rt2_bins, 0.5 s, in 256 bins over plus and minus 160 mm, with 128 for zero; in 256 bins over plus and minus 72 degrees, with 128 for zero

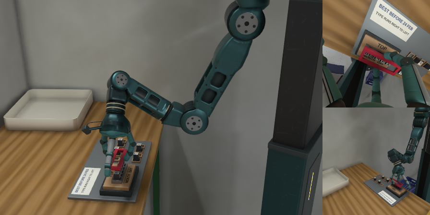R 373 255 111, 1 1 -100, 45 -89 0, 101, tips 0 -115 131, 27 15 155, -26 15 155. Base. Camera -364 1090 780, 51 -76 -41, -83 -56 -1

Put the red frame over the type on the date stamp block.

0 123 130 122 127 130 128 107 128 128 128 128 128 128 128 128 128 128 128 128
